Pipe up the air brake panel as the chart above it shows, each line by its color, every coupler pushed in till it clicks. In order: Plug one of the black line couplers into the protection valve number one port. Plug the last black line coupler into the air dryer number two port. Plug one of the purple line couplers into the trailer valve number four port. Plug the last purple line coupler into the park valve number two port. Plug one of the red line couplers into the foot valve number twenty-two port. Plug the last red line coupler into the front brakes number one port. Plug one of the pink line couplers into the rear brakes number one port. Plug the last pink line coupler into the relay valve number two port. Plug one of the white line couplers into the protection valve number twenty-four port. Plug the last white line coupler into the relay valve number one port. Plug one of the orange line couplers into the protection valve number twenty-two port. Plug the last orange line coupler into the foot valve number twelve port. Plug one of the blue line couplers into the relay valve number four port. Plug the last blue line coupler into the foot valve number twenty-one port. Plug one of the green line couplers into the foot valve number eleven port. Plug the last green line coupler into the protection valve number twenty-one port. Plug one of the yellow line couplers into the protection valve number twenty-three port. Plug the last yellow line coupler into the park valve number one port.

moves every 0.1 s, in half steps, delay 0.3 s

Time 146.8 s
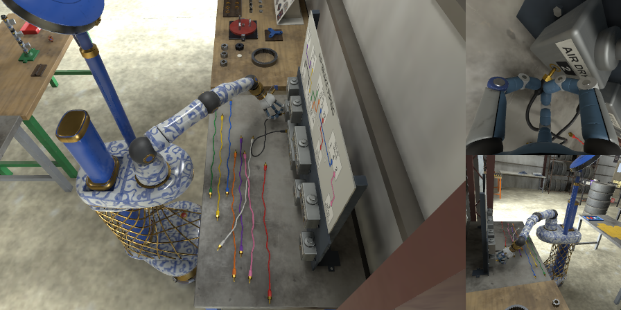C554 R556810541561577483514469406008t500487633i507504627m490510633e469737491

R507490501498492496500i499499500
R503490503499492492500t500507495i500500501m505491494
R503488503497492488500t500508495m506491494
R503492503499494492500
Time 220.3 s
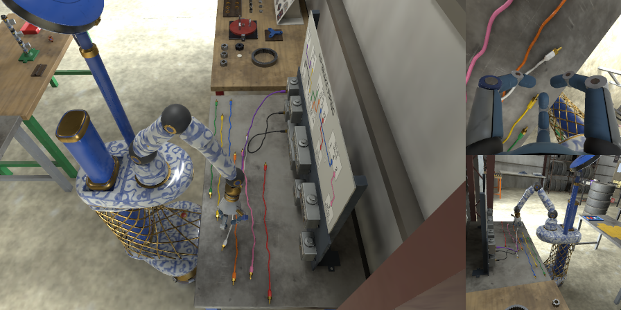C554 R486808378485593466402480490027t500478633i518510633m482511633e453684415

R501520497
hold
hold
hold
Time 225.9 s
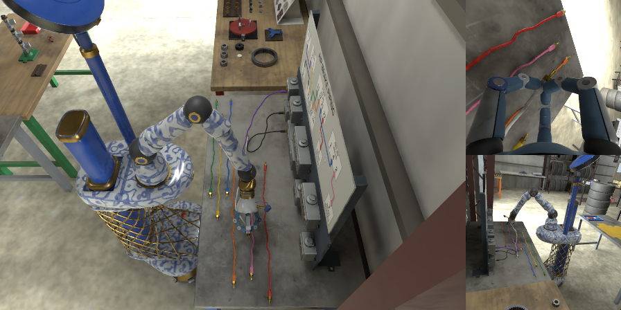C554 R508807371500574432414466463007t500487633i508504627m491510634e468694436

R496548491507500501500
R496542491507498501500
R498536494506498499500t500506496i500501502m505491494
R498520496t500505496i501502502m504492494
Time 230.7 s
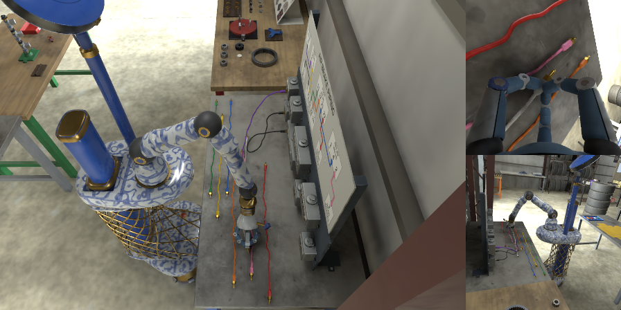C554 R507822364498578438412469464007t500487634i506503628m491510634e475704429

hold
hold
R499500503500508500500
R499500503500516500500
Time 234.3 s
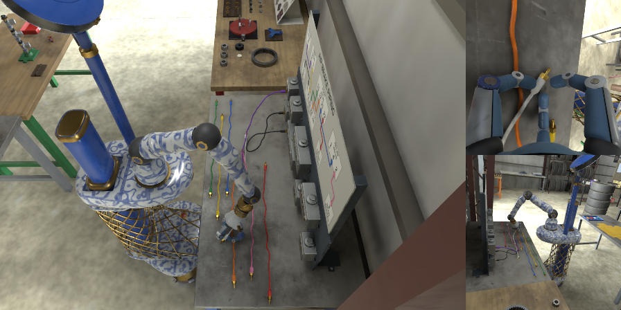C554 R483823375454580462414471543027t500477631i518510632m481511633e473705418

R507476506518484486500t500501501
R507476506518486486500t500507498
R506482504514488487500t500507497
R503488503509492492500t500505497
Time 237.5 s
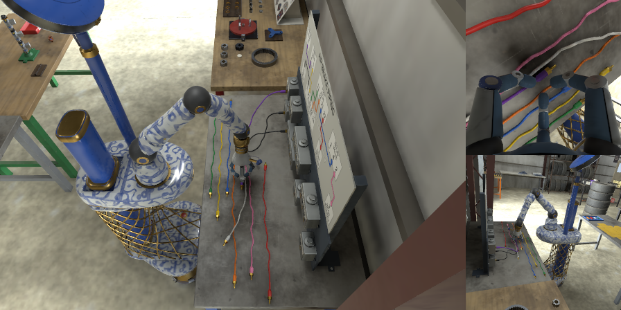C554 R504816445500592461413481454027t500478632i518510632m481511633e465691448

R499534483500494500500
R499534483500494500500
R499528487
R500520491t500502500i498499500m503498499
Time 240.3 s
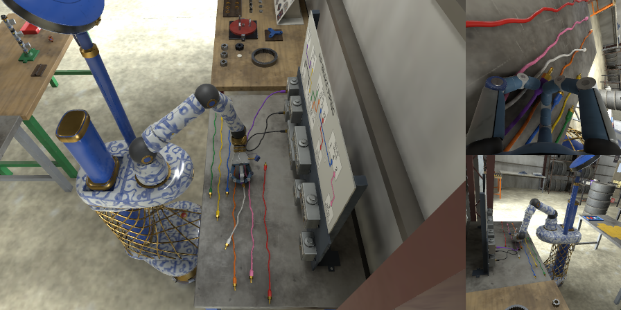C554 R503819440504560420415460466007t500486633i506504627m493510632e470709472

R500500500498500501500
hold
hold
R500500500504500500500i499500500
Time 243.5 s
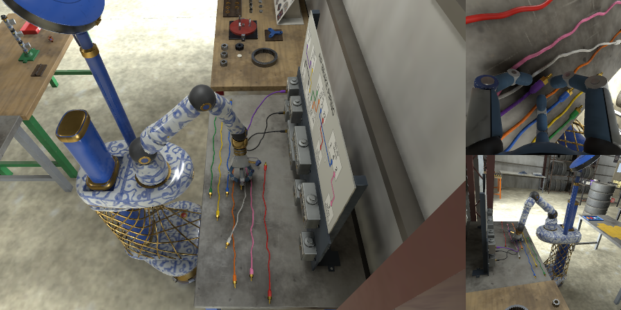C554 R503820442505585448418474450034t500473635i518511632m476510633e467696455

R498490505515482504500m502500500
R500492504511486504500
R501494502508490503500
R501496502505494502500
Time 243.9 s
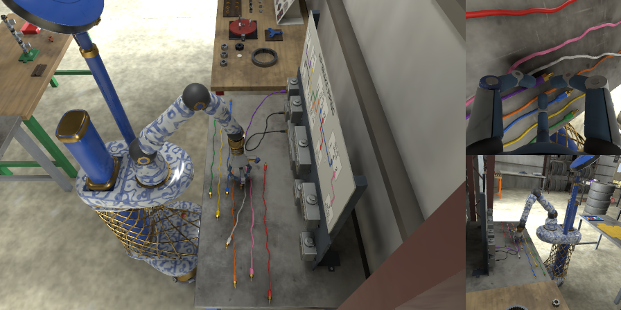C554 R503818444510590459427479435027t500478633i518511632m481510633e463690450

hold
hold
R499506498500506500500
R498510496500514500500
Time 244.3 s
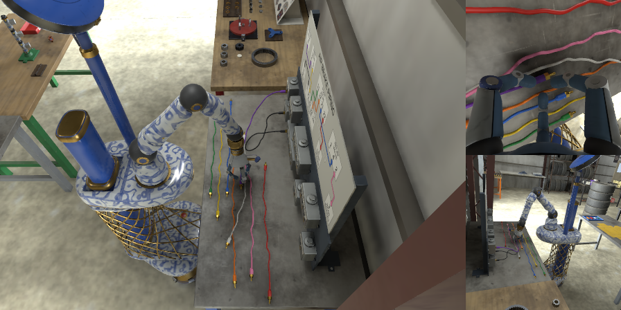C554 R503817444511592463431480431027t500479633i518511632m481510633e462688448

R500516496500522500500e513514510
R501518493500524500500
R499520494500524500500
R501522493500520500500
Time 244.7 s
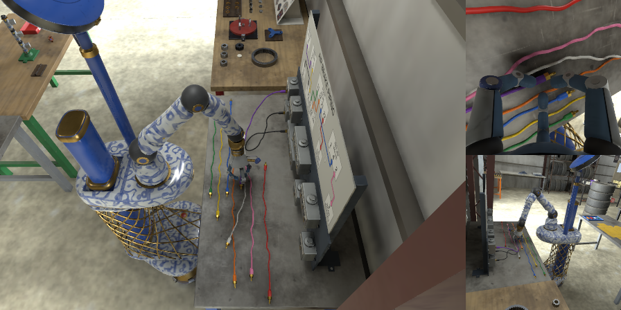C554 R503820444507592462423480439027t500479633i518511632m481510633e464690449

R501522493499512498500
R499522494499506498500t500502500i498499500m503499500
R498516496t500505500i496498500m505498500
R498514494t500503501i496497500
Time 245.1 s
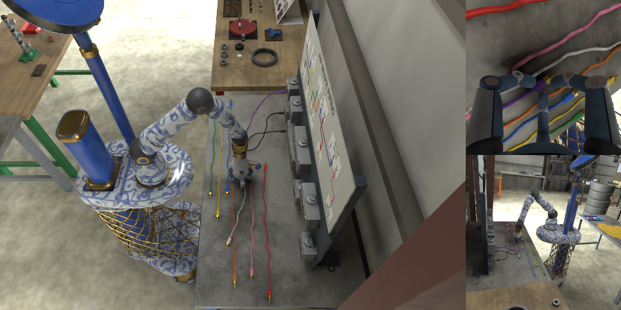C554 R503824442502592461416481449026t500479632i518511632m482510633e468694449

R498514494i496497500m504497500
R498514496t500501502
Rt500501502m499500500
Rt500501502
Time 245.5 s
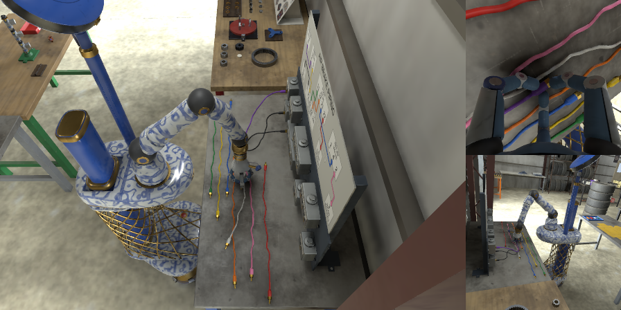C554 R503825442502592461416481450019t500484630i516509632m486509633e468695449

Rt500497502
hold
R498512496t500499501i499499500m501498499
R499510498498500501500t500502500i495498498m505497497
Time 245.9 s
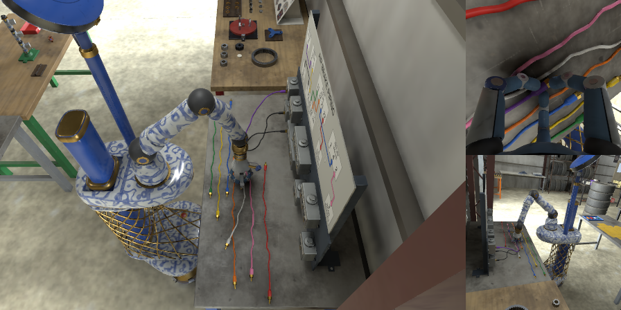C554 R503825442502592461416481450017t500486631i516509632m486509632e468695449

R499506498485500500500t500505499i492496496m508495495
R499502498471500499500t500505498i491495495m509494494
R499500498464498498500m509493494
R499498498462498497500t500505498i497498499
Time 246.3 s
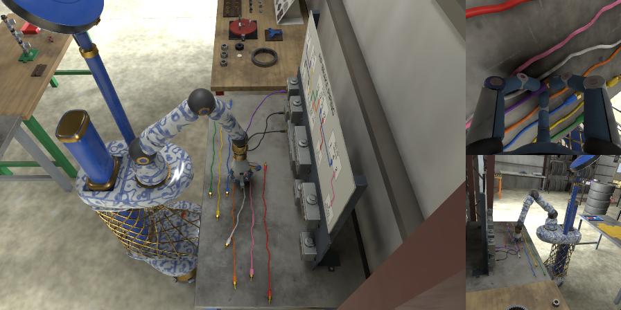C554 R503825442502590457415479451014t500486630i513507630m486510632e468696451

R500498500462498497500t500506498m508491494
R500496500462500497500i499499500
R500496500462500497500
R500494500462498497500t500508496i498499500m506491495
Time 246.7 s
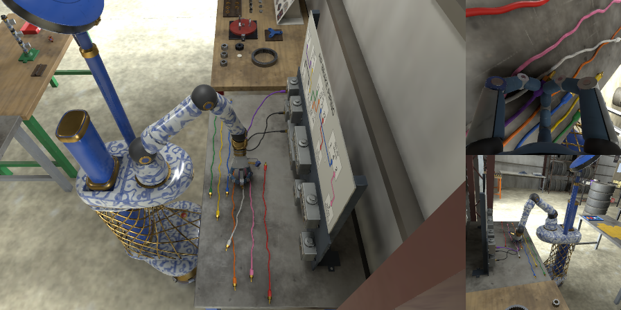C554 R503824442503577436415468458009t500486631i507504627m490511631e470703464

R501484502475498498500
R500476500
R499480498i499500501m505491496
Rt500507496i500501501m504492496
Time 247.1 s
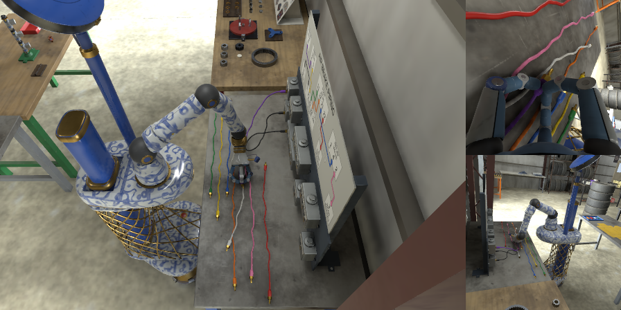C554 R503821441504559420415460466007t500486633i506503627m492510631e470711474

hold
hold
Ri500500501
hold
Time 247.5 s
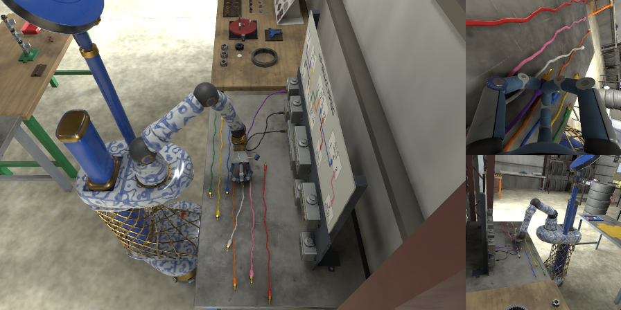C554 R503819441504559419415460466007t500486633i506504628m492511632e470709473

hold
R500500500504500500500
R500502500512502502500
R501502497516502502500
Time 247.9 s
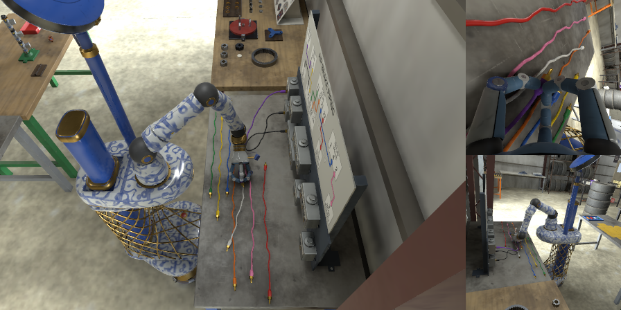C554 R503819441504559419415460466007t500486633i506504628m492511632e470709473

R500502496518502501500
R499502498518502501500
R499504498518502501500
R502504499518502501500
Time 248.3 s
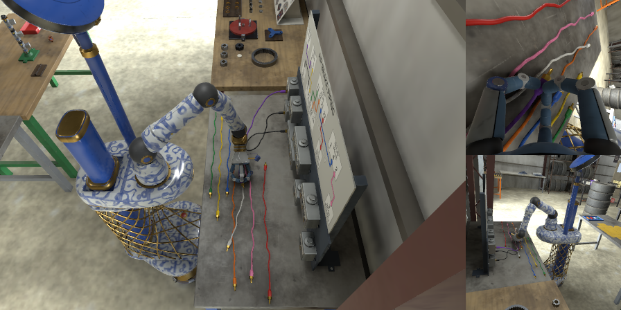C554 R503820441503567426415463463007t500486633i506504628m492511632e469705469

R499504498518502501500
R499504498518502501500
R500508500518500501500
R502516499513500501500
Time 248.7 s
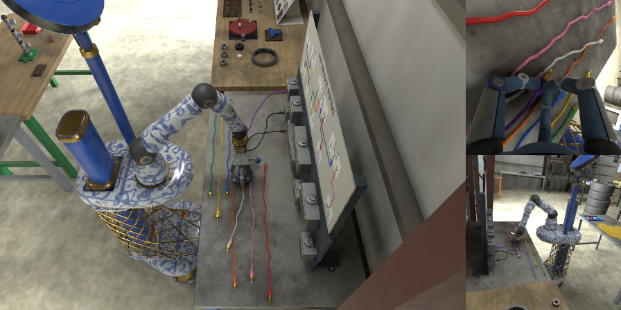C554 R503821441502576435414467460007t500486633i506504628m492511632e469701463

R502522499t500505497m504495497
R500516500503502501500t500502499m501497499
Rt500499501m500499500
Rt500497501i501500500m499499499
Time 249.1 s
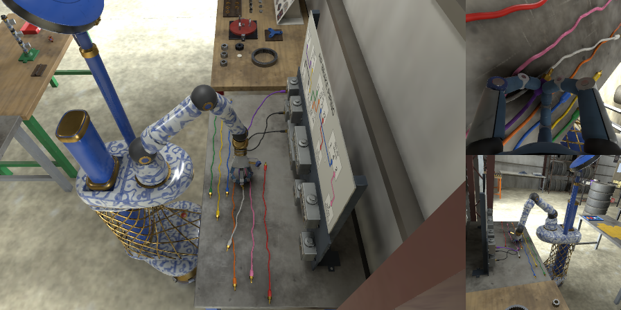C554 R503824441501581442414471457007t500487633i506504628m492511632e470701460

Rt500496501i502501500m498500499
R497506499t500495501i503501500m498500499
Rt500492502i506503501m495501500
Rt500489503i508505503m491501501
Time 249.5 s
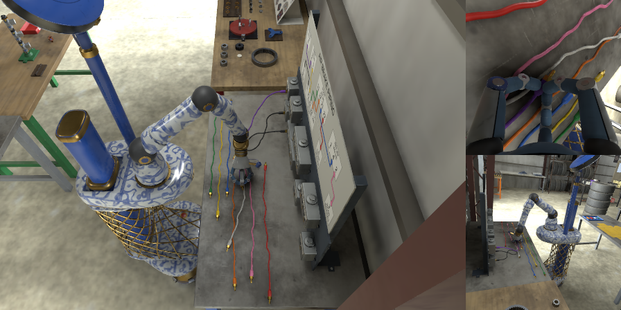C554 R503824441501582443414471458009t500487631i507505628m491512632e470701459

Rt500489503i508505504m489500501
Rt500489504i506503503m489499501
Rt500490504i504502502m490498501
Rt500491505m491497502
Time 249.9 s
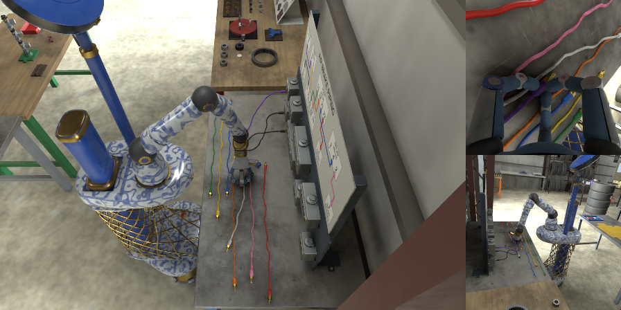C554 R503824441501582443414471458020t500482630i514509630m486513631e470701459

R501506502m492497502
R502494504502496499500t500492506
R502480506506494499500m493497503
R499476507511486500500
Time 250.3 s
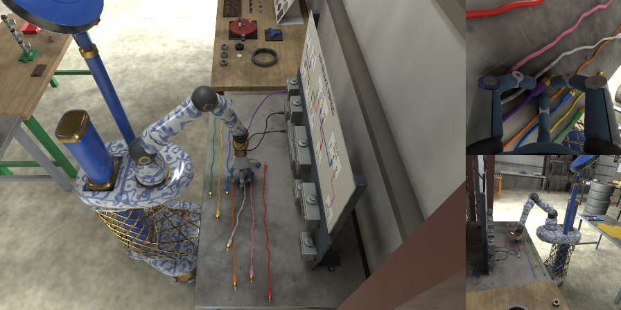C554 R503824441500582443414471458027t500479630i518510632m482512631e470700459

R497478508516480502500t500502499m503500500
R497482508519476503500t500506497m506501499
R499486507519478505500
R499488507517482504500t500504498m503501499
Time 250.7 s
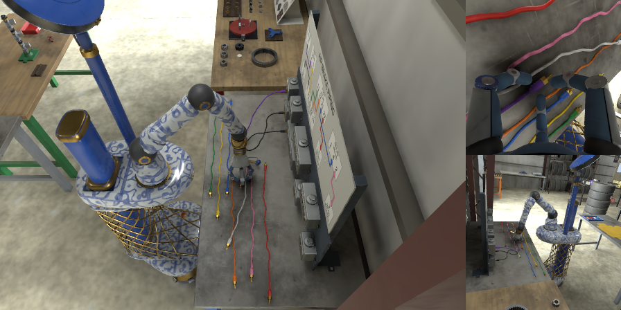C554 R503819443507587452420475445033t500473635i518511632m477510634e466694455

R500492504512488502500
R499496503505494502500t500501500
hold
hold
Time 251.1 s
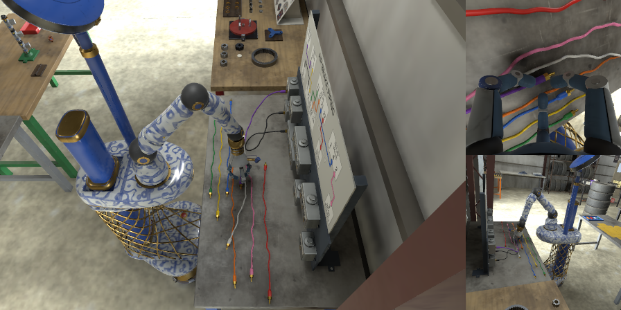C554 R503817444511592461428480434027t500478632i518511632m481511633e462689449

hold
R501504497500506500500
R500510496500512500500
R500514496500520500500
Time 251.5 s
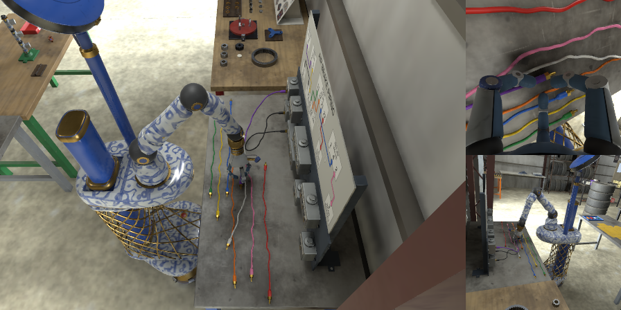C554 R503817445510592462428480433027t500478633i518511632m481511632e462689449

R500518496500524500500
R501522493500522500500
R500522491500520500500
R499522492500512500500
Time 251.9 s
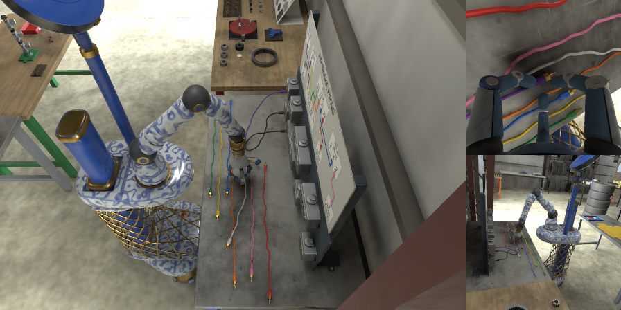C554 R503821443504592461419480445027t500479633i518511632m481511632e465692449

R499520494t500503500i498499500m502499500
R500516496t500505500i496498500m504498500
R498514494500502500500m504498500
R496514495t500496502i496498500m504497500
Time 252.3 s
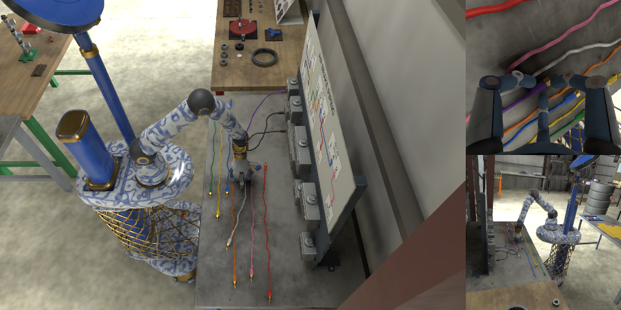C554 R503825442501592461415481451024t500481631i517510632m482510633e468695449

R497514497m504497500
Rm499500500
R499514498i496499501m499501500
hold
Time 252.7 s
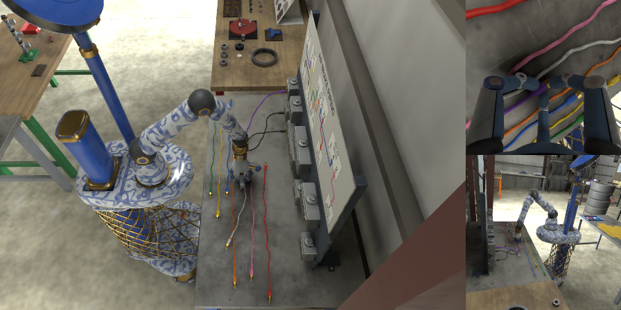C554 R503825442501592461415481452019t500483629i517508631m486508633e468695449

hold
R500512500t500498503i499501501m501499500
R500510500498498501500t500500502i496500499m504498498
R500506500485498500500t500502501i493498497m507496496e503514538
R500502500471500499500t500504500i491496496m509494494
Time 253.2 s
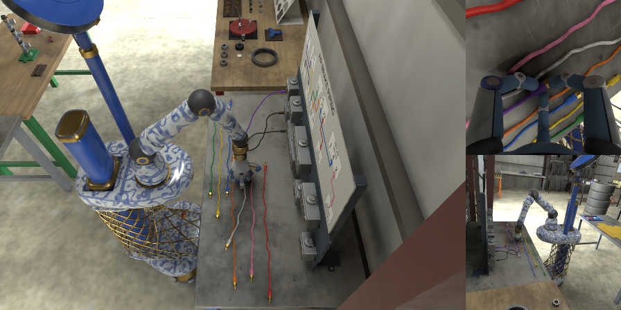C554 R503825442501592461415481452020t500483629i516508631m485509632e468696449

R500500500464500498500i493496496m508494494
R499498498462500497500t500504499i495497498m508493495
R499498498460498498500t500505499
R500498500460498498500t500506498i498499500
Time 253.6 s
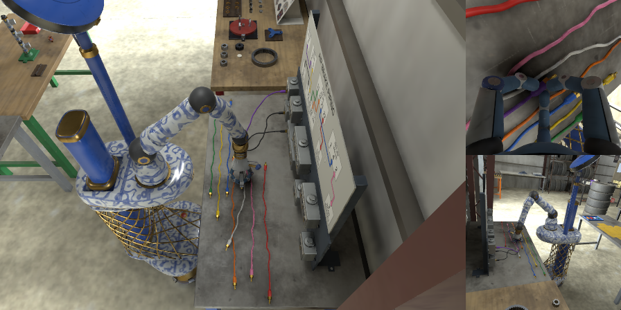C554 R503824442501585447415473455011t500484630i509505627m490509631e469699458

R500496500462500499500t500507498i498499500m506492495
R501494502464500498500
R500484500476498500500t500508496i497498500m506491495
R500476500489498500500
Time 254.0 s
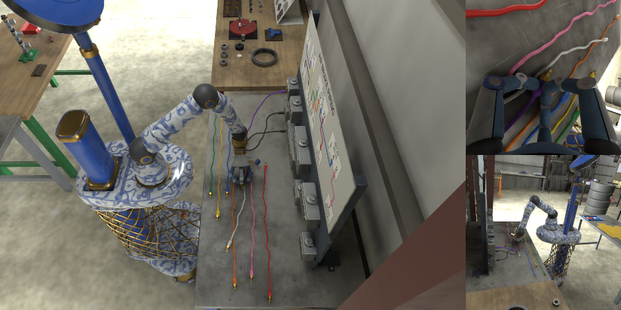C554 R503823441502567426414463464008t500484632i507504627m492509631e470708470

R500480500
Rt500507496i498499500m505492495
Rt500506496i499500500m504493496
hold
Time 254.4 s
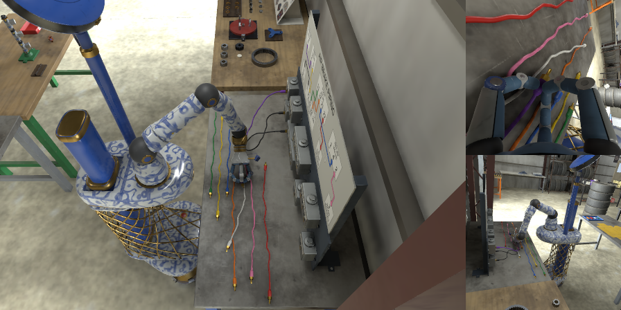C554 R503819441502559419414460468007t500484633i506503628m493509632e470710474

R500496500
R500480500
R503464501502502499500
R515464509506506499500
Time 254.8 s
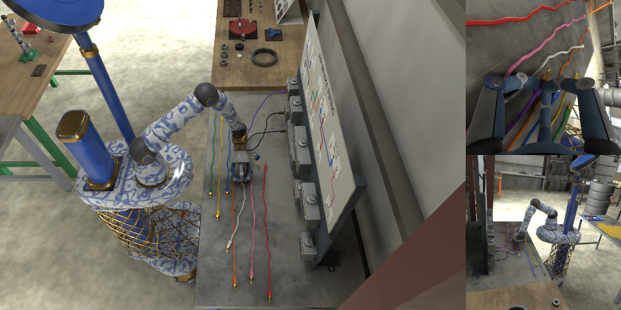C554 R503819441502559419414459468007t500484633i506503628m493509632e470710474

R529474516513510501500
R537490521518514501500
R540500522520514500500
R541506524519514498500
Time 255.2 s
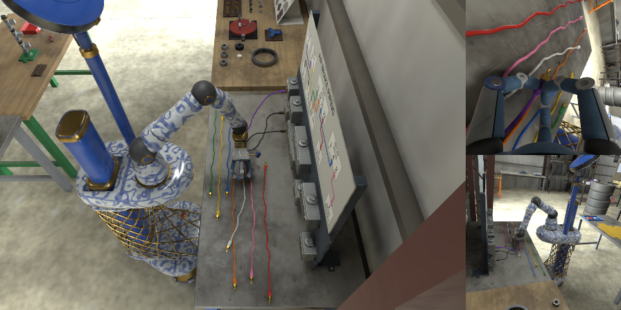C554 R505813443500562421413461469007t500484633i506503628m493509632e468704470

R540506522519514498500t500507496i498499500m505492495
R538508523519514498500i498499499m506492494
R537510521518514496500t500509495i497498498m507491493
R530520518516512497500
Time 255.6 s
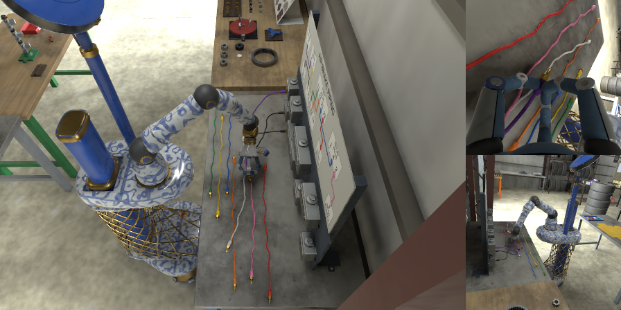C554 R513813448493572431410465473007t500484633i506503628m493509632e472707465

R521530513512508497500i497499499
R511534506m504490494
R503532503502500499500
R500530500
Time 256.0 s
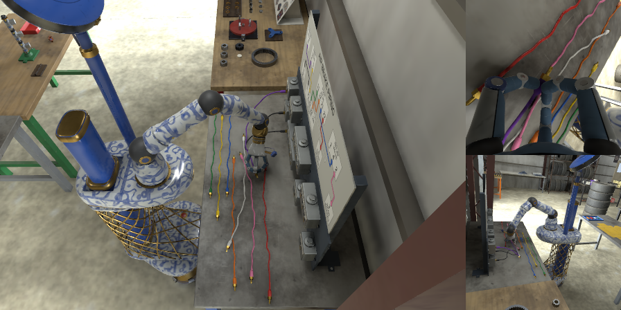C554 R521816452488580441407470478005t500485633i505501627m495510631e476712462

R500528500m505491494
R500518500t500504496i502503502m501494496
Rt500498498i509507504m493498499
Rt500493500i513509506m488501501
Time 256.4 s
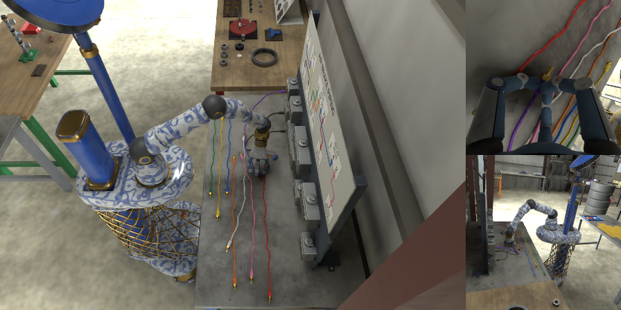C554 R522824453488581442407470478004t500485633i504501627m495510631e478716463

Rt500492501i512508505m487501502
Rt500492502i507504503m489502502
Rt500493502m495500501
R500504500t500493502m499499500
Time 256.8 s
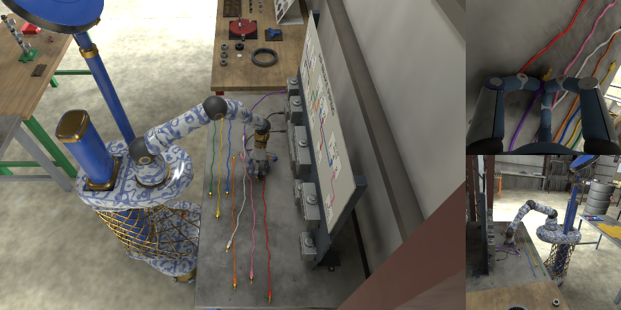C554 R522824453489581442407471478016t500484631i514508631m488510631e478716462

Rt500493503
hold
R500504500t500494503
R501492502502498504500
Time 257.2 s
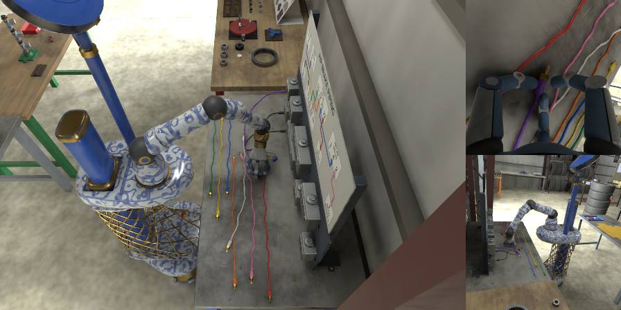C554 R522824453489581443407472478026t500480631i518511633m481511633e478716462

R501480502503496503500
R500476504507490501500t500498501e487470495
R499478507513486499500t500502499
R498482510517482499500t500504499
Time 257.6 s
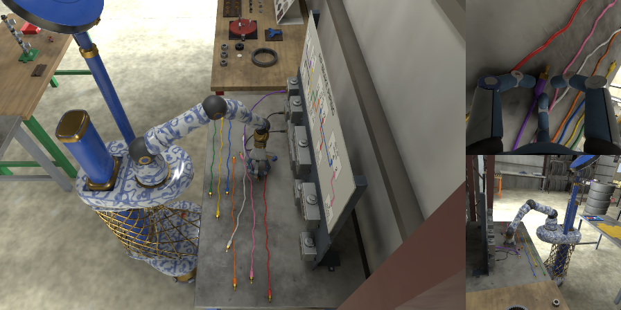C554 R522823453489582443407472477029t500475634i518511633m481511632e477714462

R500484509520480500500t500504499
R501486508518482501500
R501490508515484500500
R501492506513488499500
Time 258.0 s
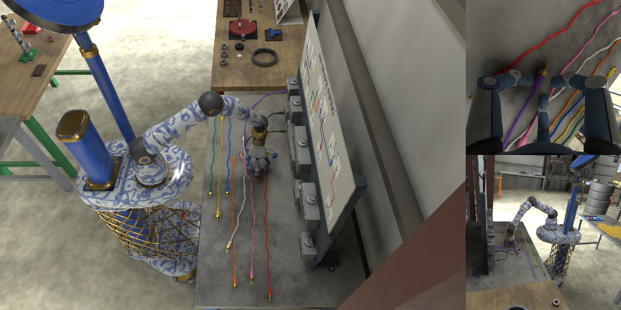C554 R522818455497588452411476461028t500477633i518511633m481511632e474705458

R499494503509492500500
hold
hold
hold
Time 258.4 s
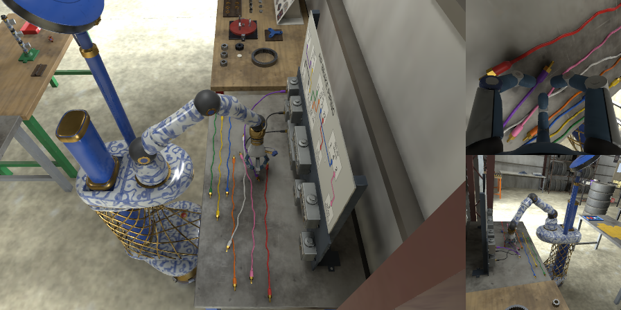C554 R522817457501592460415480452027t500478633i518511633m481511632e472701454

R499502498500492500500
R500506496500484500500
R499512494500478500500
R500516489500472500500
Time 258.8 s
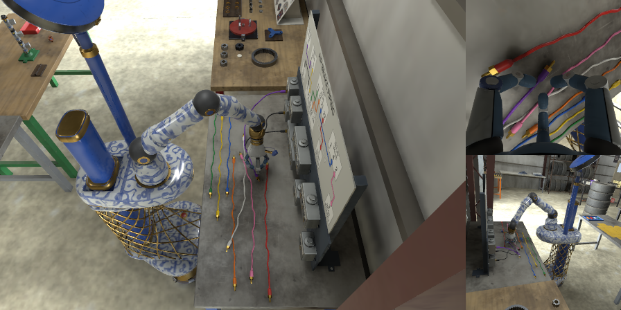C554 R522817457502592461416480449027t500478633i518511633m481511632e472701454

R500516489502466499500
R500516489502466499500
R500518489500470500500
R502520490500476500500
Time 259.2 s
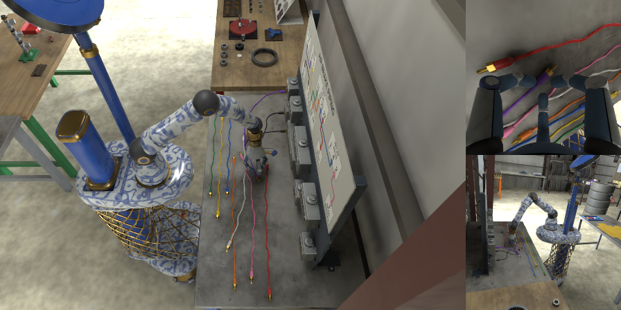C554 R522820455509592462426480435027t500478633i518511633m481511632e471700453

R502520490500486500500
R503520492500494500500t500503500i497498500m502499500
R502516495t500505500i496497500m504498500
R499516498m504498500
